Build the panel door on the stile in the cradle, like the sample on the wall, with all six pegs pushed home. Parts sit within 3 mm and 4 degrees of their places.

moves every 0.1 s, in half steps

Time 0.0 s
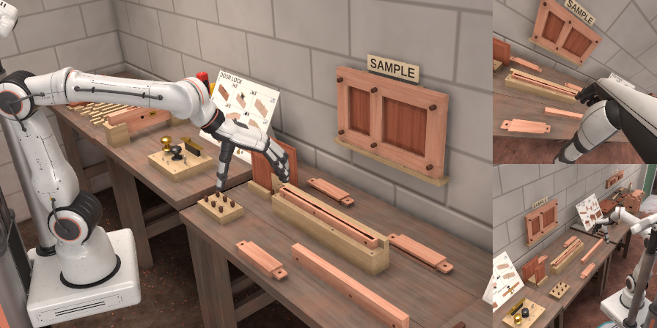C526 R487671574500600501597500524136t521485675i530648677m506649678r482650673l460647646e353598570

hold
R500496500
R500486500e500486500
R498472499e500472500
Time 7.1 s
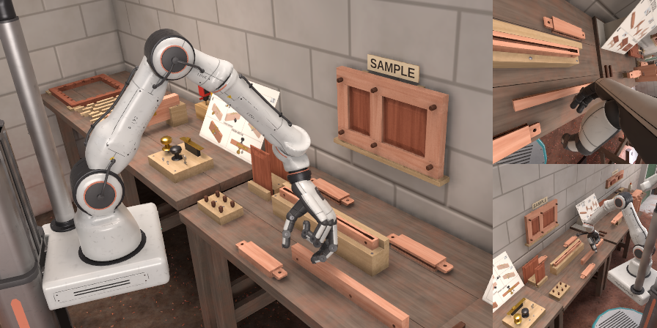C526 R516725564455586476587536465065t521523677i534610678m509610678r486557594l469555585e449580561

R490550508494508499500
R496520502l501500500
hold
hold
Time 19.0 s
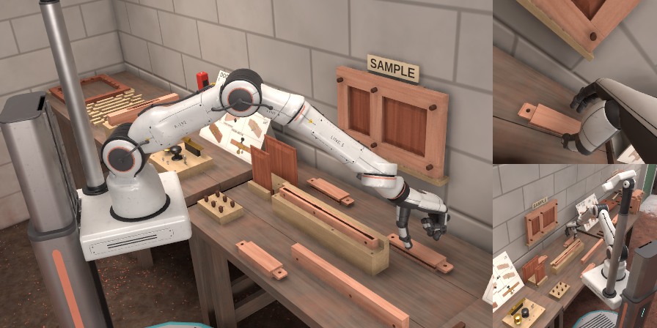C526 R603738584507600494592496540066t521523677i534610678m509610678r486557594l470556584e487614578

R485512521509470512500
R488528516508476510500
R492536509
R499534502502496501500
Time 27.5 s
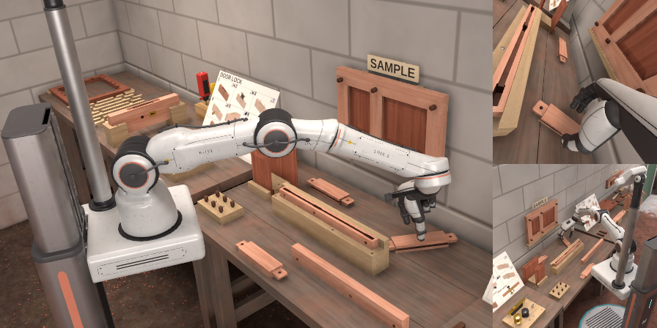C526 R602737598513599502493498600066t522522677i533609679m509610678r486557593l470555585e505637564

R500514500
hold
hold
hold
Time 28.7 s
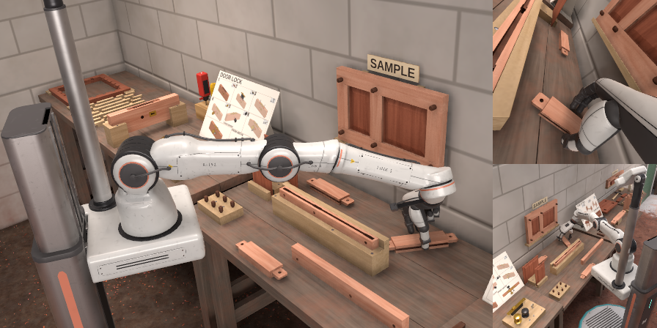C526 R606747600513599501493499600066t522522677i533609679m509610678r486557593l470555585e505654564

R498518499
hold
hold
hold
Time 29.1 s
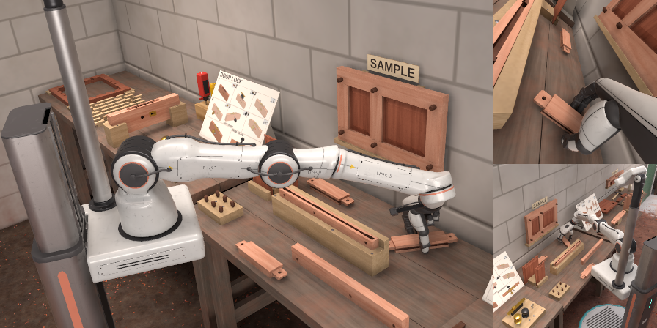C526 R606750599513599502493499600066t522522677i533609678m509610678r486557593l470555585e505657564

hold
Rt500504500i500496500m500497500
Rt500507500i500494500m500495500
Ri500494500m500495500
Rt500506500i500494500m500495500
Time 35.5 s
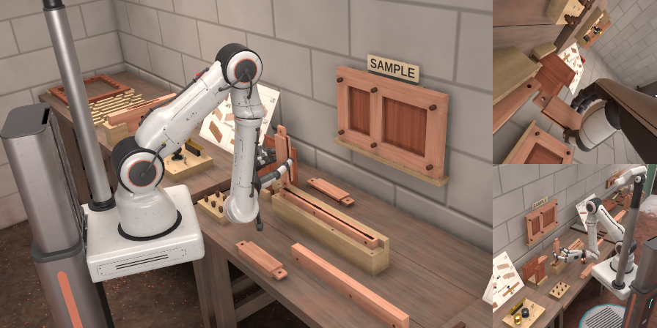C526 R509701654580487558441499581043t522534677i534598678m509599678r486561579l469560572e486601592

R499504497503496499500
R499508497
R499510497
R498512499
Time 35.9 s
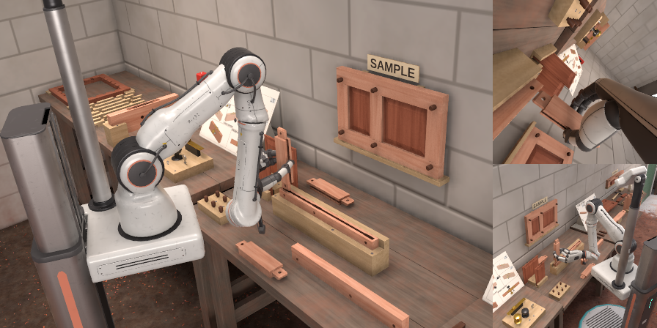C526 R509703654579487560439498580043t522534677i534598678m509599678r486561579l469560572e488604592

R498512499
R499508497t503530492i497482495
hold
hold
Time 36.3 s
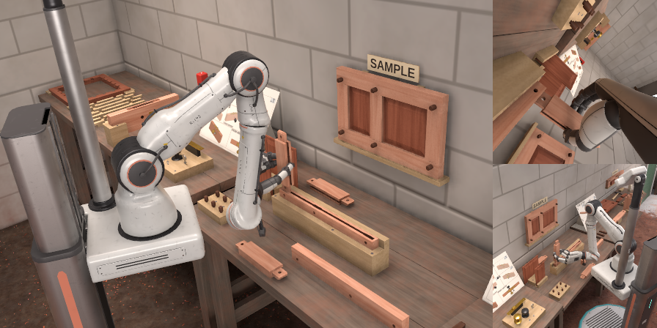C526 R509705654579486560440498580043t522533677i533598678m508598678r486561579l469560572e489606592

hold
R498508499
R498518499
R498522499
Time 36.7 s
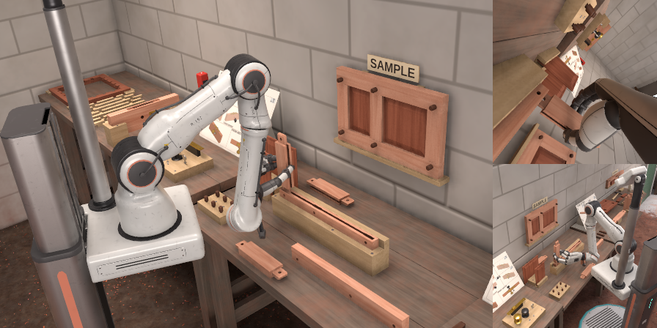C526 R509708654579487560440498580043t522533677i533598678m508598677r486561579l469560572e490608593

R498522499
R498518499
R499512497
R499506497
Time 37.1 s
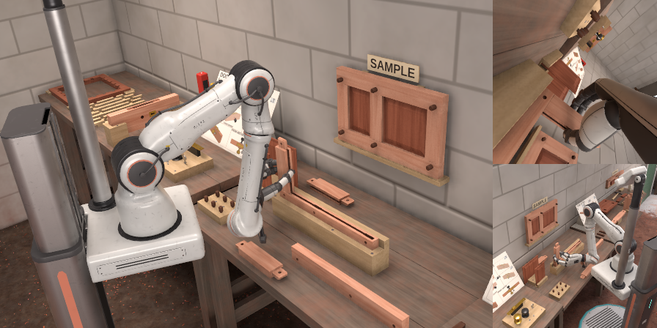C526 R509711654579486560439498580043t522533677i533598678m508598677r486561579l469560572e492613593

hold
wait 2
Rt501515497i499491498m500493498
R498498496t501500500i500500501m500499500
Rt500499500i500501500m500501500
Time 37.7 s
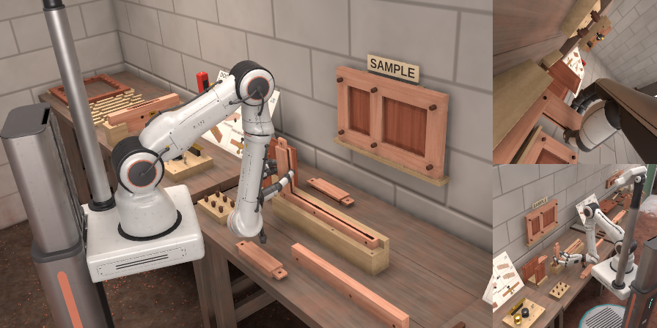C526 R509711654579486560439498580045t521532677i533598679m508599678r486561579l469560572e492613593

R498496496t500499500i500502500m500502500
R492496493t500499500m500502500
R482496487t500498500i500502500m500502500
R466496475t500492500i500509500m500508500r500498505l501498504
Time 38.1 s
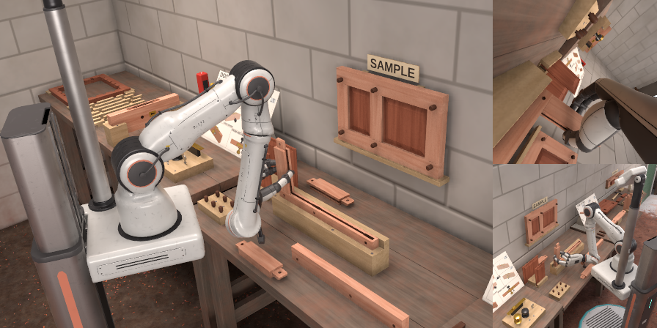C526 R507711653579487560440498580050t521530677i533601679m508602678r486561579l469560572e493613593

R456488465502498501500t500491500i500510500m500509500l500498504
R466452466512492512500t500494500i500507499r500497510l501497508
R487414471522486522500l500499505
R507402481522484527500r500500505l500500505
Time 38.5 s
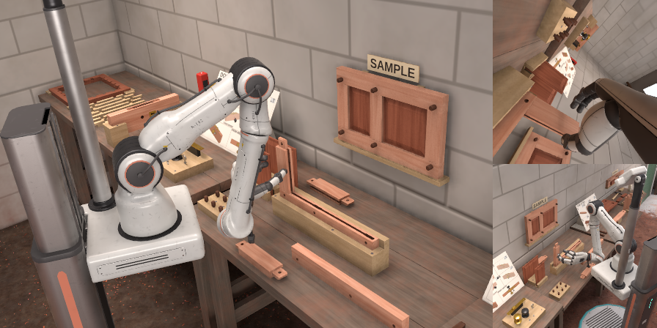C526 R501702646577489563436487576066t521522677i533610678m508610678r486558589l469556580e492606584

R519404491518484529500r500500503l500500502
R527412502515486530500r500500503l501500502
R530422508510488531500m501500500l501500502
R537434517505492535500r500499502l501500502
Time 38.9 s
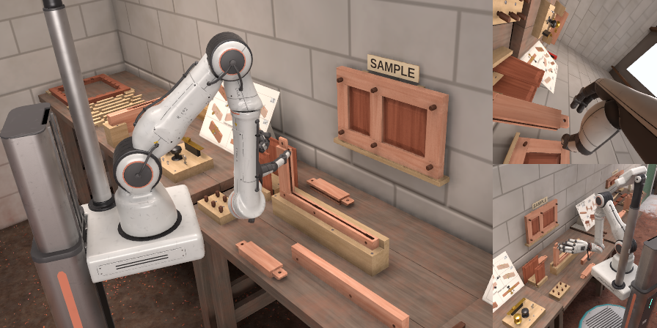C526 R506684647571501570434464567066t521522677i533610678m509610678r486558592l470556583e479587577

R542446523502496540500l500499502
R546464529498502543500
R547480530493506544500l500499501
R546494529493508544500
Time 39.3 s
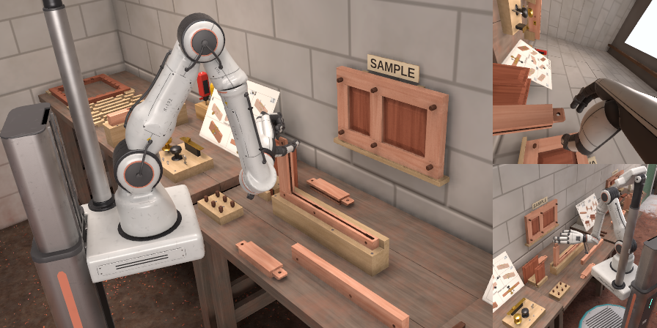C526 R515677653567525570449447568066t521522677i533610678m509610678r486557593l469555584e465575576

R545504526491510543500
R543512525489512542500
R539514525489512542500
R539518525487514541500
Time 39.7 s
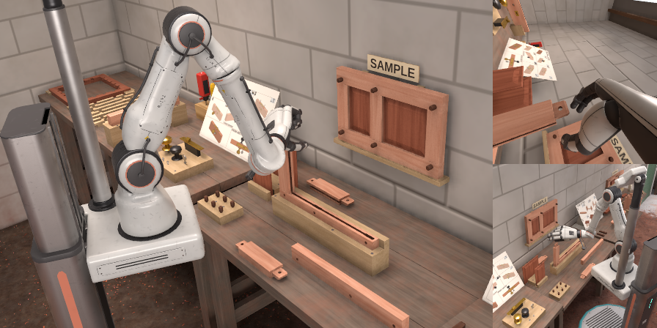C526 R524681659559551562474439575066t521522677i533610678m509610678r486557593l469555585e458571578

R537520524487514541500
R534522525487514541500
R534524525487516541500
R531528525486518543500
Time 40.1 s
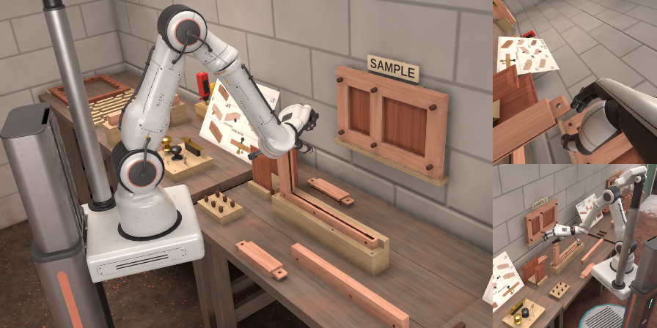C526 R532688664545573551501443582066t521522677i533610678m509610678r486557593l469555585e456571580

R529530526486518543500
R527534525485520545500
R526540527485524545500
R519542527487524539500
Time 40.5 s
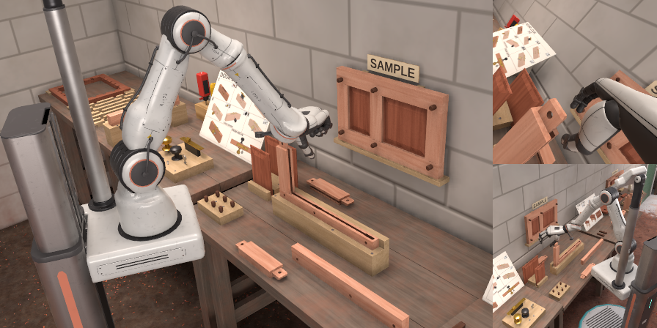C526 R536697669523590537531457585066t521522677i533610678m509610678r486557593l469555585e458573585

R513544526486524536500
R509546524488524532500
R509550524490524529500
R506556522491526527500
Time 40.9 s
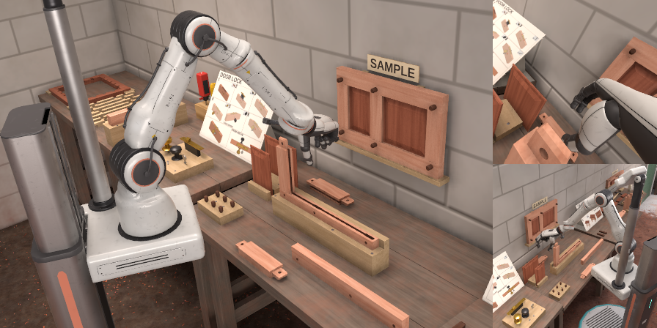C526 R538708674504597526554476580066t521522677i533610678m509610678r486557593l469555585e463578591

R507558520491526527500
R507562520493526524500
R512568519494526522500
R525576517496526519500
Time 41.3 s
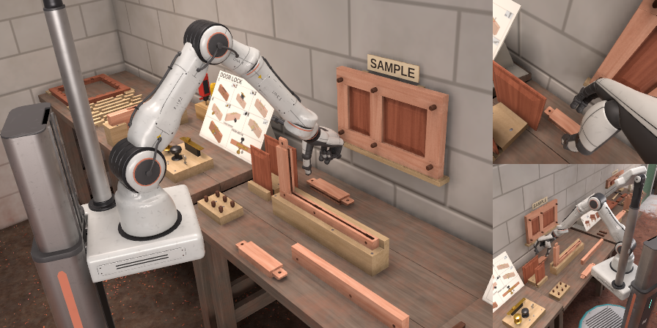C526 R539723679488597521572494569066t521522677i533610678m509610678r486557593l469555585e469586599

R541578517498528515500
R547562518501522510500
R547538518503516502500
R531522511
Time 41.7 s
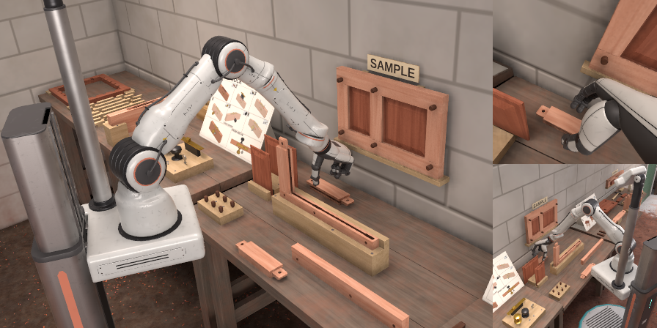C526 R548737683483596523583502556066t521522677i533610678m509610678r486557593l469555585e478599605

R510516503
R503508499
hold
hold
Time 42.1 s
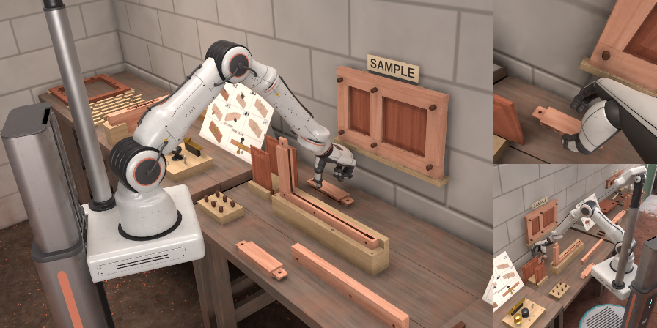C526 R549740684484596523583500556066t521522677i533610678m509610678r486557593l469555585e479601606

hold
R498502499
R498508499
R498518499
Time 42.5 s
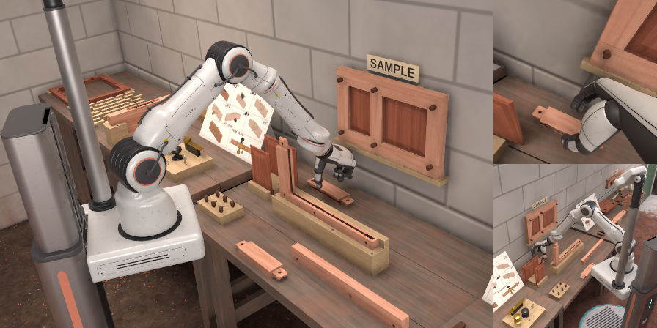C526 R549740684484596523583500556066t521522677i533610678m509610678r486557593l469555585e479602607

R498524499
R499526497
R499526497
R501522498
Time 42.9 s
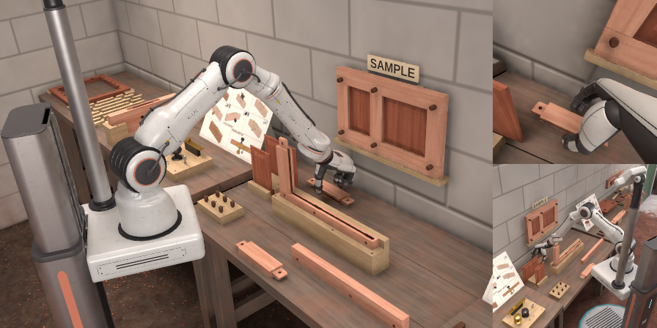C526 R549747684484596523583500556066t521522677i533610678m509610678r486557593l469555585e481606608

R500516500
R498508499
hold
hold
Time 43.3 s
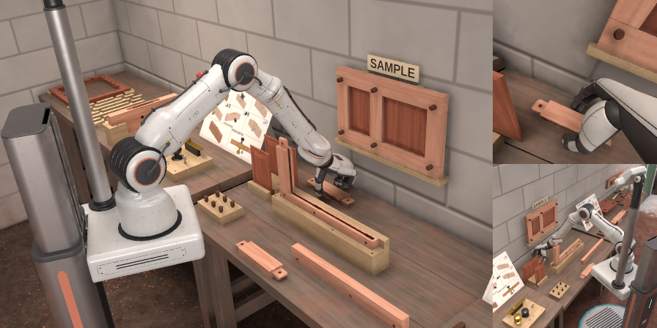C526 R549750684484596523583500556066t521522677i533610678m509610678r486557593l469555585e482608609

hold
Rt500503500i500498500m500497500
Rt500505500i500496500m500495500
Rt500505500i500496500m500495500
Rt500505500i500496500m500495500
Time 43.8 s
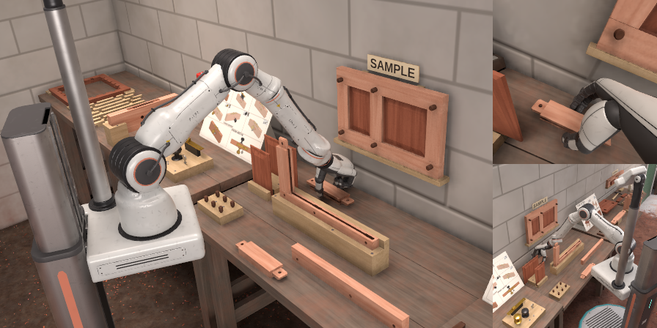C526 R549750684484596523583500556059t521526677i533607678m509606678r486557593l469555585e482608609

Rt500504500i500496500m500495500
Rt500504500i500496500m500495500
Rt500504500i500496500m500495500
Rt500505500i500496500m500495500
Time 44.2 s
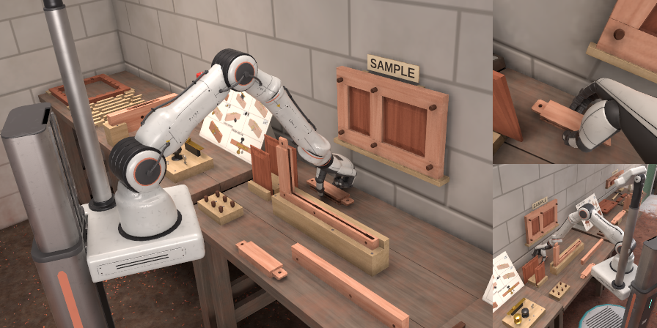C526 R549749684484596523583500556049t521531677i533602678m509600678r486557593l469555585e482608609

Rt500505500i500496500m500501500
Rt500500499i500496500
Rt501511498i500496499m499494498r500501499l501500498
Rt502522495i499491498m499487497r500500496l501501496
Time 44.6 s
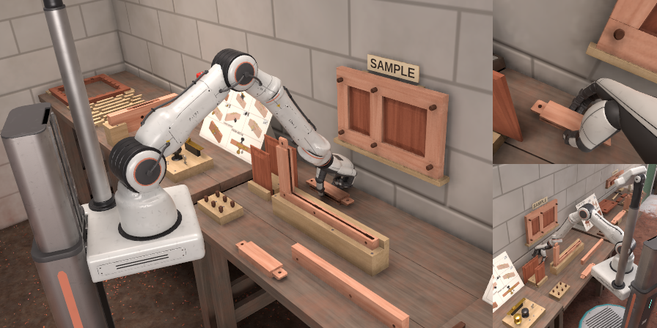C526 R549750684484596523583500555045t521532677i533599678m509599678r486557593l470555584e482608609

R499496497t503532492i499487497m499484495
R499490497r500500496l501501496
R499480497i499486497m500485495r500500496l501501496
R499464497r499500496
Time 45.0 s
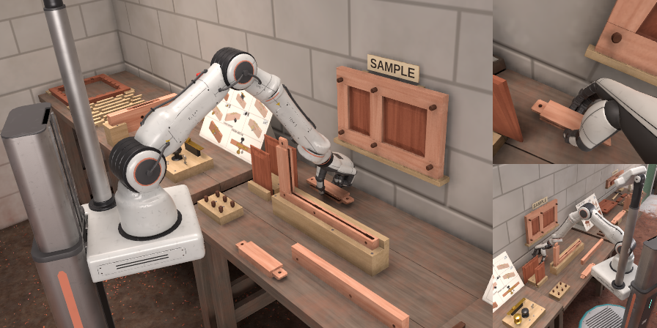C526 R549747684484596523583500555043t522534677i534599678m509598678r486557587l470557578e481607608

R502452489500498500500r499501496l500501497
R516468456500486496500r500501496l500501497
R531488419501472491500
R534486399502462485500r500501496l500501497
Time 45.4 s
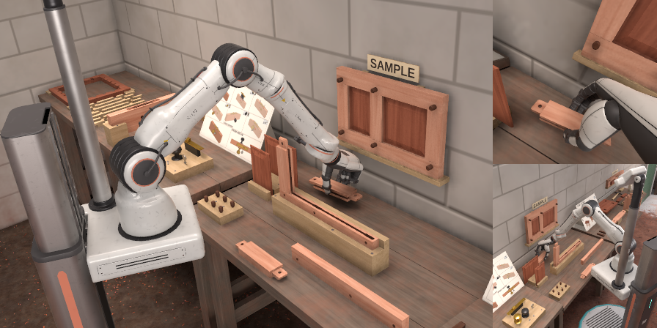C526 R554742672486597521574496567043t522534677i534599678m509598678r486558583l470558575e483603602

R528466401501456478500
R516446417500456472500
R504432433500460468500r499502499l500501499
R494424448501464466500
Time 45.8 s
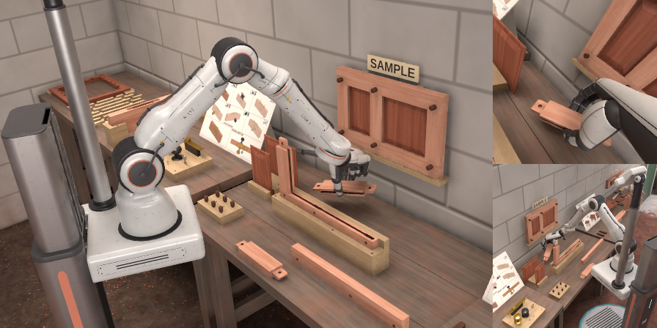C526 R558729656503598520548481586043t522534677i534599678m509598678r486559580l469559573e483595589

R489422452500466465500
R484422456501466463500r500502499
R482426459501468463500
R477432461501470463500
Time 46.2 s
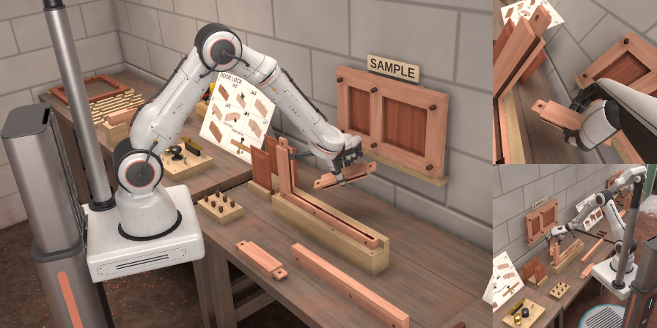C526 R557713647526594524519471594043t522534677i534599678m509598678r486561580l469560572e475584581

R474438462501472463500
R469448461501474463500
R468456463501476463500
R466462464501476463500
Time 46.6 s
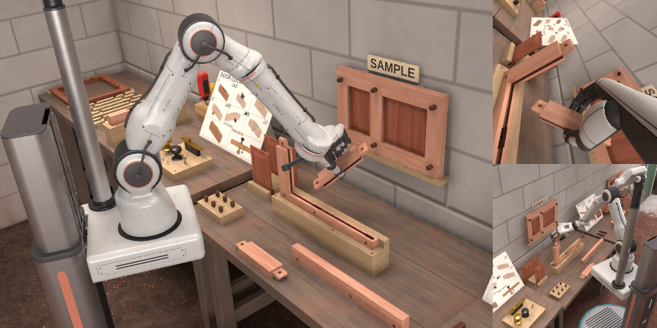C526 R552703640544584530495468595043t522534677i534599678m509598678r486561579l469560572e466576574

R465470465501478463500
R462476466500478461500
R461480468500480461500
R461486468500480461500
